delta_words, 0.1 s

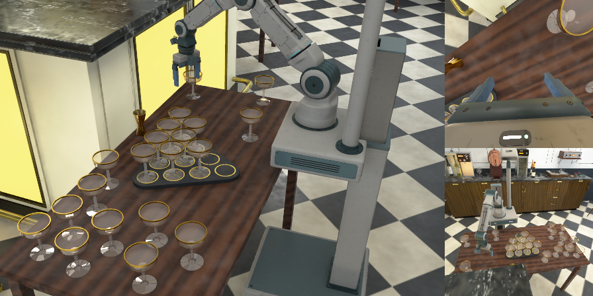R -140 846 1852, -1 100 0, 71 0 71, 105. Base. Camera 1015, 1 54 84, 100 -1 0

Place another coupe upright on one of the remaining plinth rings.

R right 4 down 4 away 55 ccw 6 B500500500
